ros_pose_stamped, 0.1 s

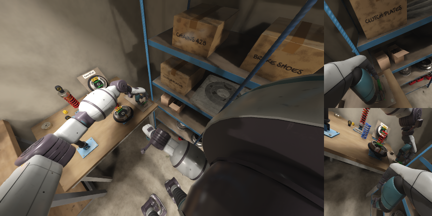R 395 -133 766, 1 0 -100, 99 -10 1, 19, tips 21 30 153, 23 85 155, 9 54 93. L 659 -247 810, -20 -5 -98, -26 97 1, 23, tips 22 -27 153, 23 -88 155, 9 -54 86. Base. Camera 125 -44 1506, 46 -34 -82, -59 -81 0
right_pose: {position: {x: 0.3951, y: -0.1329, z: 0.7660}, orientation: {x: 0.742, y: 0.671, z: 0.004, w: 0.003}}
right_gripper: {position: 0.0190}
right_thumb: {thumb_x: 0.0213, thumb_y: 0.0303, thumb_z: 0.1528}
right_index: {index_x: 0.0226, index_y: 0.0854, index_z: 0.1549}
right_middle: {middle_x: 0.0086, middle_y: 0.0541, middle_z: 0.0932}
left_pose: {position: {x: 0.6589, y: -0.2472, z: 0.8097}, orientation: {x: 0.129, y: -0.986, z: 0.010, w: 0.101}}
left_gripper: {position: 0.0234}
left_thumb: {thumb_x: 0.0216, thumb_y: -0.0274, thumb_z: 0.1534}
left_index: {index_x: 0.0226, index_y: -0.0882, index_z: 0.1547}
left_middle: {middle_x: 0.0090, middle_y: -0.0542, middle_z: 0.0858}
base: {forward: 0.0000, left: 0.0000, turn_left: 0.000}

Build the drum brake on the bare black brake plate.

right_pose: {position: {x: 0.3946, y: -0.1325, z: 0.7659}, orientation: {x: 0.742, y: 0.671, z: 0.004, w: 0.003}}
right_gripper: {position: 0.0192}
right_thumb: {thumb_x: 0.0212, thumb_y: 0.0304, thumb_z: 0.1528}
right_index: {index_x: 0.0232, index_y: 0.0852, index_z: 0.1549}
right_middle: {middle_x: 0.0086, middle_y: 0.0541, middle_z: 0.0933}
left_pose: {position: {x: 0.6533, y: -0.2150, z: 0.8466}, orientation: {x: 0.130, y: -0.988, z: 0.007, w: 0.079}}
left_gripper: {position: 0.0086}
left_thumb: {thumb_x: 0.0227, thumb_y: -0.0394, thumb_z: 0.1514}
left_index: {index_x: 0.0243, index_y: -0.0767, index_z: 0.1525}
left_middle: {middle_x: 0.0090, middle_y: -0.0544, middle_z: 0.0833}
base: {forward: 0.0001, left: -0.0001, turn_left: 0.000}
